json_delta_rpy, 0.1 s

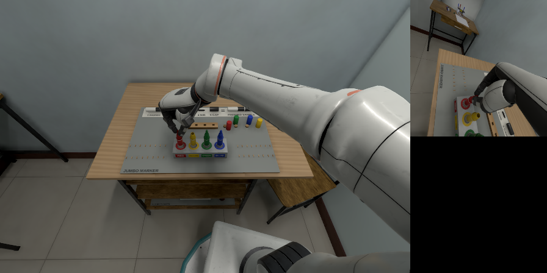R 390 375 961, 1 5 -100, 32 95 5, 0, tips 22 55 176, 24 80 178, 9 64 90, -15 61 80, -31 59 73. Camera 14 177 1435, 61 16 -77, 26 -97 0

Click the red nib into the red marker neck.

{"arm": {"position": {"x": -0.2, "y": -0.3, "z": -2.4}}}
